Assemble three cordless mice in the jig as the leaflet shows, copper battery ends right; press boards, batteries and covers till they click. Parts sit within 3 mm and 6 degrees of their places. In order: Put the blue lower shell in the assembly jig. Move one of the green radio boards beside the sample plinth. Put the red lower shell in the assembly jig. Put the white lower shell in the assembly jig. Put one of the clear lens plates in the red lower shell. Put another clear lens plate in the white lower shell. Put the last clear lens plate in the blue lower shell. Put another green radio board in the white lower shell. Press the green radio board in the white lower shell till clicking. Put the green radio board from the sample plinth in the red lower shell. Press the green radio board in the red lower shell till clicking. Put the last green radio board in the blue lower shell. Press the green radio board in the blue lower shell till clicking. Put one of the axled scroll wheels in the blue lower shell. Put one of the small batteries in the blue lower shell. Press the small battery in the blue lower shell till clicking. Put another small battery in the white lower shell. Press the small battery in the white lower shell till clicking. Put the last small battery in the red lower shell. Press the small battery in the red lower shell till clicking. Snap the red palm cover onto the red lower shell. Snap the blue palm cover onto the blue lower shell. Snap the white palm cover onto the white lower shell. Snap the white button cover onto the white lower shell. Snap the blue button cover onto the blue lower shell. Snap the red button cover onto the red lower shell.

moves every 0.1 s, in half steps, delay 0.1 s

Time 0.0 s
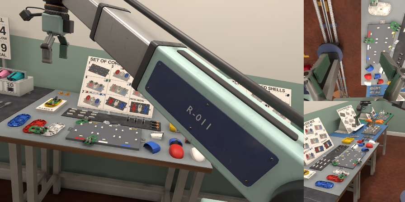C519 R433538417500600500503500600096e450489402

hold
R497494501500502500500
R493482506500504500473
R482482514500514500500
R466490528500526500500
R450516541500536500500
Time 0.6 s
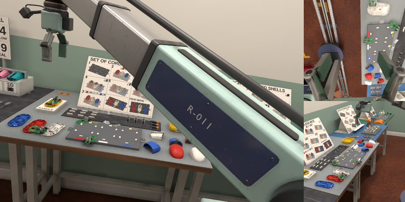C519 R431535419500600500508500600070e448487404

R441544548500544500500
R437568553500548500500
R435580552500550500500
R434586554500548500500
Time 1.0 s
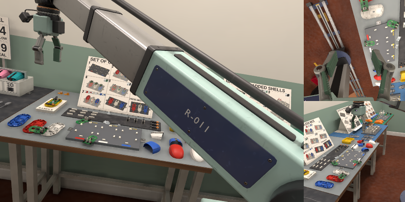C519 R422541426500600500530500595069e440492410

R434588554500548500500
R434590554500548500500
R435588552502550501500
R435588552502550501500
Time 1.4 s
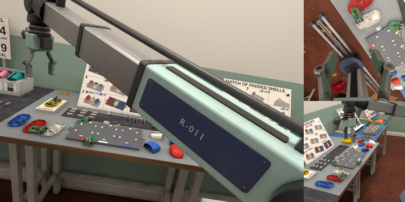C519 R409559437501600499560500580069e426509422

R435588552502550501500
R434590554499548502500
R434588554499548502500
R437588553500548500500
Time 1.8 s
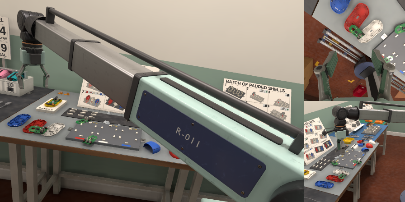C519 R398574446500600500581500558069e415522431

R437588553502550501500
R435588552502550501500
R434588554502550501500
R438588551500546500500
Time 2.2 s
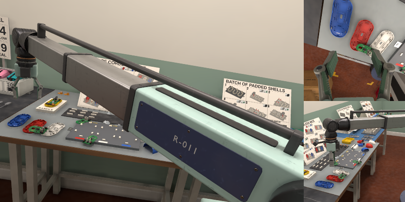C519 R386590455500600500595500531069e404536440

R441586548500544500500
R454572536499534502500
R469552525499522502500
R485530511500512500500
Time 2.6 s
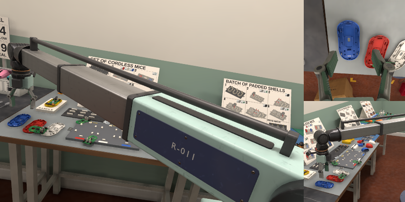C519 R377604463500600499600500507069e395548448

hold
hold
hold
R497510501502498501500
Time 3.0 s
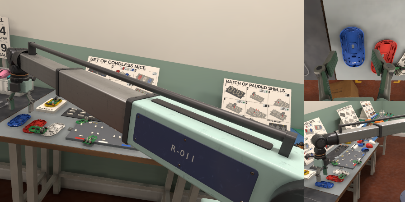C519 R376607464501600500600500503069e394549448

R495522502502494501500
R495540502
R495550502500496500500
R497548501
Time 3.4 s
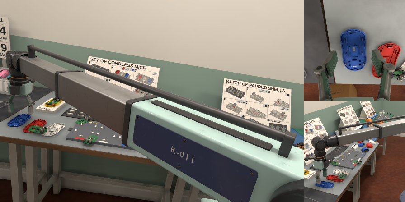C519 R375612465500600500600500506069e394554448

R500536500
R500520500
R500508500499498502477
hold
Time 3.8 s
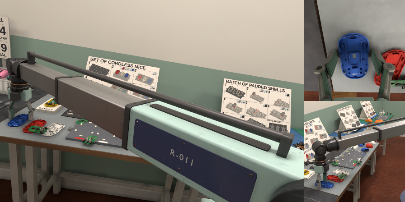C519 R375617465500600500600500506069e394558448

R500500500500500500500
hold
hold
hold
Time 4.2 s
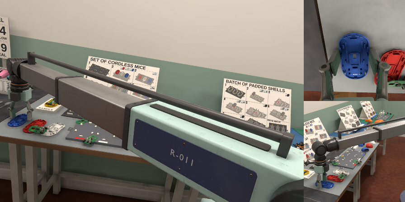C519 R375617465500600500600500506058e394559449

R500500500
R500488500
R504472500
R522448500
R548434499
R584444498500502500500
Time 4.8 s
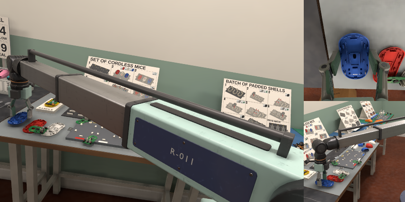C519 R376611465500600500600500506058e397552448

R615466497
R634488495500502500500
R643496495500504500500
R648500494
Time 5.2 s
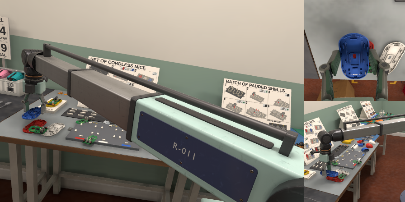C519 R396606464500600500600500505058e418548446

R647500496500504500500
R647500496
R647500496
R648500494499504497500
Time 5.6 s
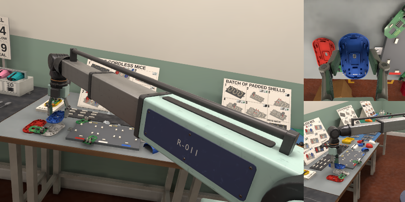C519 R422606463499600500600501503058e442548444

R646500493
R647500496501504498500
R647500496500504500500
R647500496
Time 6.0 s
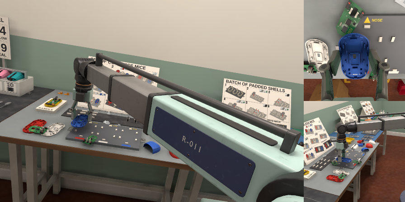C519 R445606462500600500600500501058e460548442

R647500496500504500500
R648500494
R645502495501504498500
R637510494
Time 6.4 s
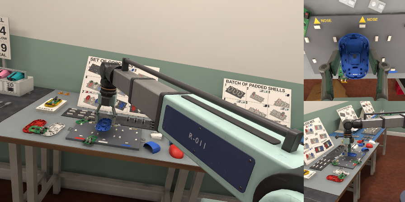C519 R471606461499600500600501499058e484548440

R621518497
R587520497
R552518498
R524510498
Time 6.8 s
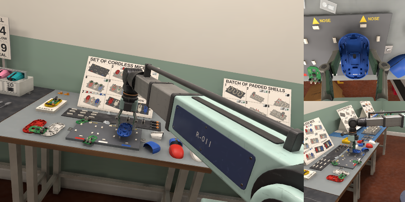C519 R494608460499600500600501498058e505551437

hold
R502500501500502500500
hold
hold
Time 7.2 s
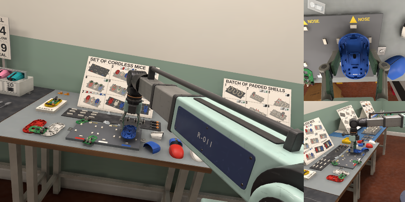C519 R496609460500600500600500497058e506551437

R500508500499500502500
R501516503
R501522503
R501522503499500502500
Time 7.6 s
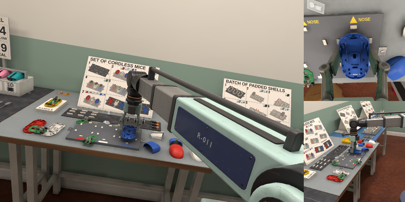C519 R496611460499600500600501497058e506553438

R500518500
R500514500
R500508500
R500504500
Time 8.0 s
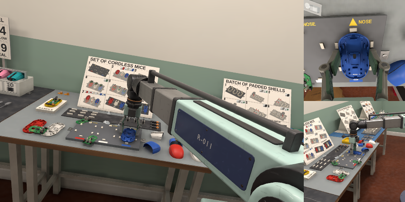C519 R496614461498600500600502497058e507555438

hold
hold
R500502500500500500510
R500502500500500500508
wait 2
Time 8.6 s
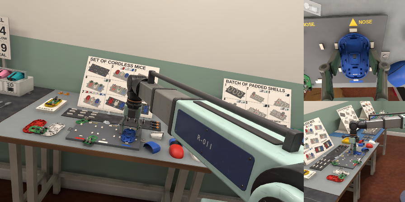C519 R496614461498600500600502497067e507556438

R500492500
R500482500
R494460498500502500462
R482436495500508500500
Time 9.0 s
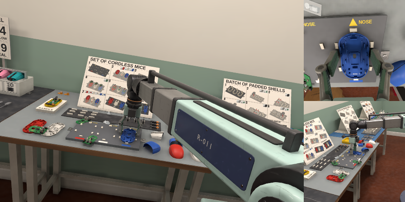C519 R496612461498600500600502497063e507553438

R454430491498524499500
R421444487496542499500
R391468482494556498500
R372486477494566498500
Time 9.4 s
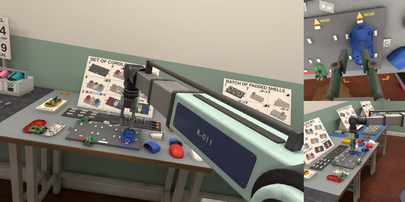C519 R489602459499600499599501485028e501546437

R362496473494572498500
R360500475494574498500
R360500475494574498500
R360500475493574497500
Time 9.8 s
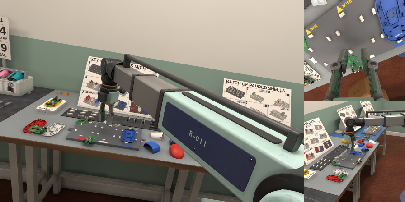C519 R463601455499600496581498442028e474544436

R358500474493574495500
R360500475493574495500
R360500475494574493500
R361500473496574494500
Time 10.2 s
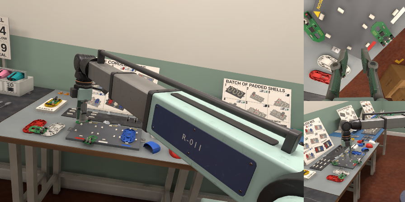C519 R441601451500600493553494415028e457544436

R366504475496570494500
R376512476496566494500
R402516482495552496500
R434518488497536497500
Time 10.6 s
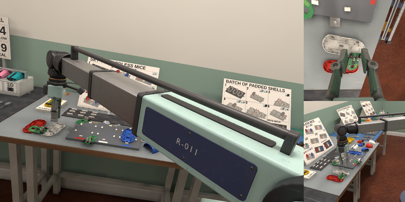C519 R415602446500599490507490401028e431546435

R466512494498518499500
hold
R496502499
hold
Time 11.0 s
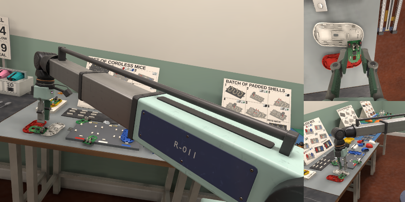C519 R409604445500599488496488401028e427547434

R500500500500500500500
hold
R501502498506502500500
R500506494516502502500
R499514487532504501500
R498520482544506502500
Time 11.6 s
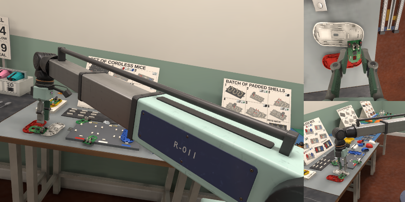C519 R409604445500600492495492400028e427547432

R500524483546506503500
R501526487537504503500
R500524496523502502500
R499522502510502502500
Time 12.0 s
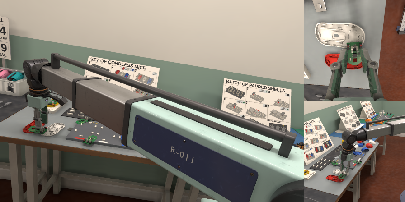C519 R409609442498598518492518402028e429552415

R499518504
R501514503
hold
R500504500
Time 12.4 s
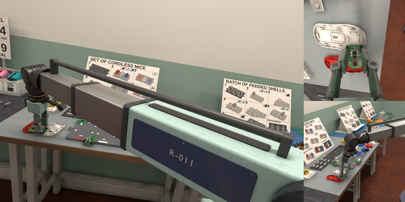C519 R408612442498598521491521403028e429555414

R500502500500500500479
hold
R500500500
hold
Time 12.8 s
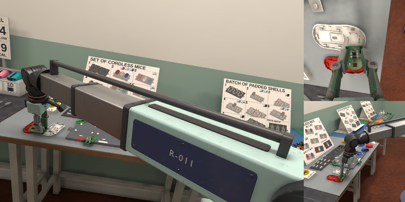C519 R408612442498598521491521403015e429555414

hold
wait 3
R499486502
R496474505500496500500
R488470521497482497500
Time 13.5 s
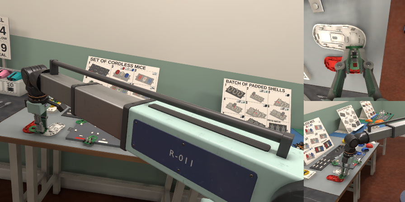C519 R408611442498598521491521403015e429553415

R474476541495464492500
R453488574490440488500
R437496598484420485500
R426500615482404485500
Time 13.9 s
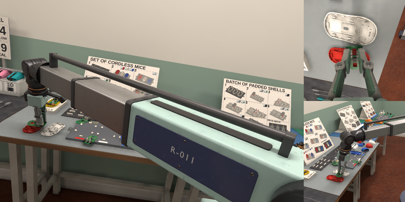C519 R403607451498599517516517403015e421550428

R424500621481400488500
R427502613482402491500
R436504602485412494500
R454508575488436498500
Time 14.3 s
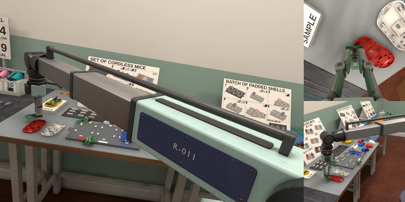C519 R390607471500600504569503427015e407550454

R472510545494460500500
R488508519
hold
R499500502500498500500
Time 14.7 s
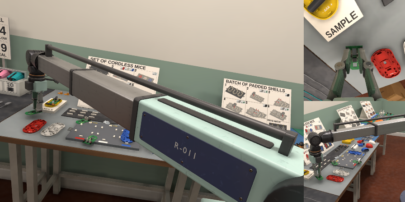C519 R385609479500600500584500446015e403551462

R500500500
hold
R500502500
R500508500
